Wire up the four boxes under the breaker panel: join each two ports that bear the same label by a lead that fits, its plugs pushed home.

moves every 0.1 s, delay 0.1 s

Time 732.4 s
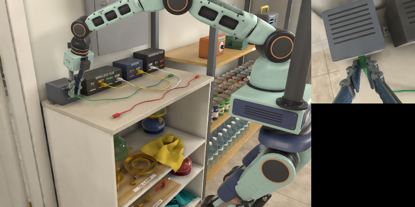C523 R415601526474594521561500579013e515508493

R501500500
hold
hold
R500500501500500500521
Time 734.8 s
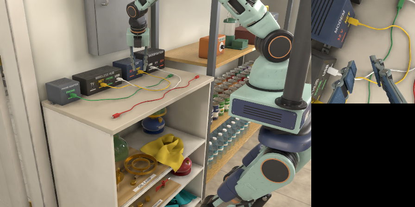C523 R484590585503594533600501490035e533483504

R550504547501522499500
R549505546500522500500e496512526
R547506546500521500500e496515528
R544510542500519500500
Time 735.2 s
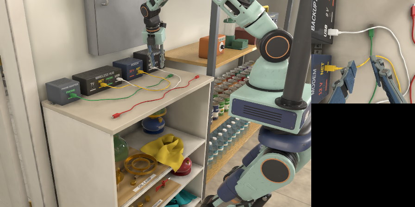C523 R506592605514594530591500458035e531488515

R530518529501513500500
R515524515501507500500
R504517504
hold
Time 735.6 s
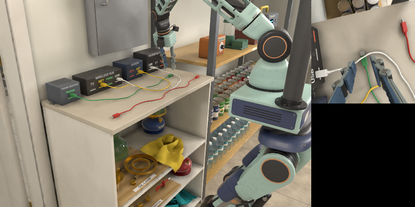C523 R517600616519594528582500443035e530494523

hold
hold
hold
R500500500
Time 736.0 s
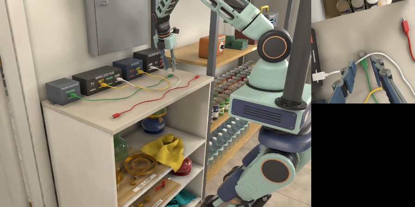C523 R517600616519594528582500443035e529494523

R499506499500501499492
R497515498
R497520498499501499500
R499518499
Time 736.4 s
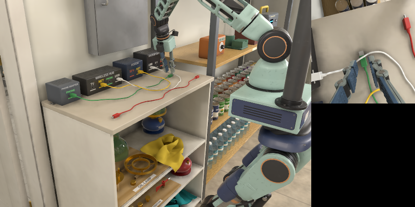C523 R516606616521594527582499442027e527497524

R500513500500500500473
hold
hold
hold
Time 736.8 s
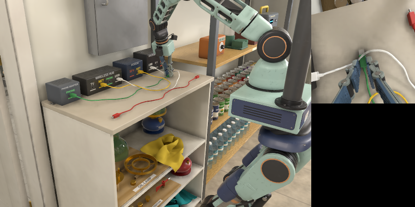C523 R515608616520594528582500443014e526498524

hold
hold
R502493497499500499500
R499477494499497499500
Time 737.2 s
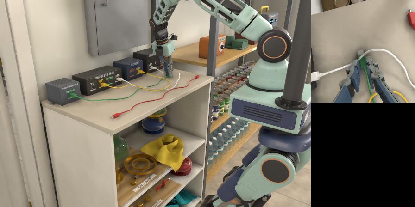C523 R515607615520594528582499443014e527498524

R489466483500489500500
R475466466500477500500
R465472455500468500500
R461477452500465500500
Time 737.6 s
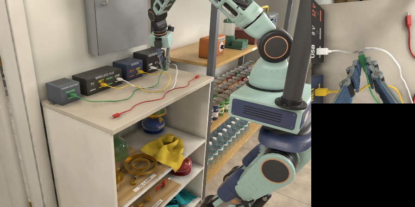C523 R504592600508594534597500477014e534484512

R460483452499465500500
R457489454499464500500
R454498457500465500500
R451505458500464500500
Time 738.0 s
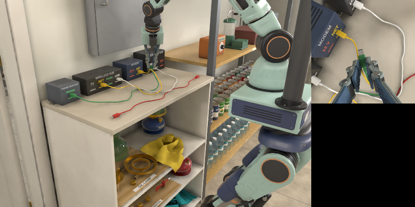C523 R485589580490594533595499530014e542475504

R449512459499464500500
R448516462499465501500
R450519469499469501500
R455518478499475501500
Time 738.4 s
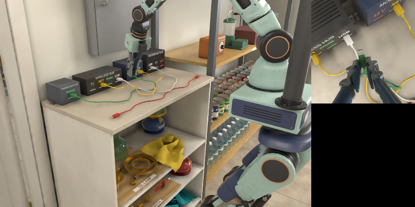C523 R466595566477594525573499568014e540477507

R464517490499483501500
R473514504500492501500
R482510509500497501500
hold
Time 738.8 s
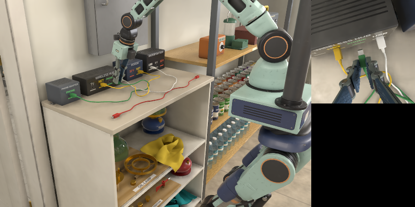C523 R454601565473594521561500579014e534484513

hold
hold
hold
hold
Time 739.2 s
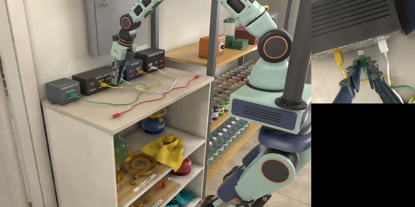C523 R453601566473594521561500579014e534484513

hold
hold
R496500503
R493500506
R492500507
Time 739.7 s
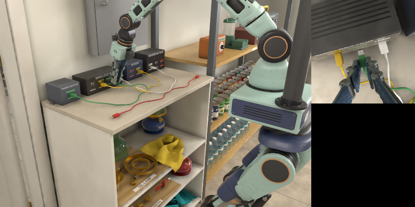C523 R452601567473594520561500579014e533486514

R492500506
R489500509
R486501511502500502500
R485501512
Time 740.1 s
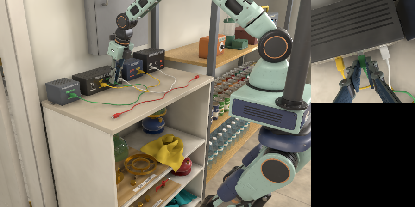C523 R450601568474595520561500579014e531488516

R484501513503500504500
R485501512
R488501509
R493501505502500503500
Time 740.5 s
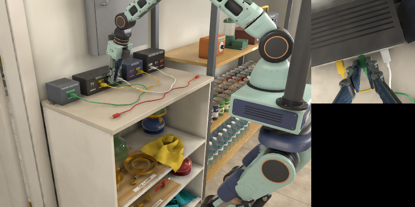C523 R449601569474595520561500579013e530489516

R499500501501500502500
R500500500
hold
hold
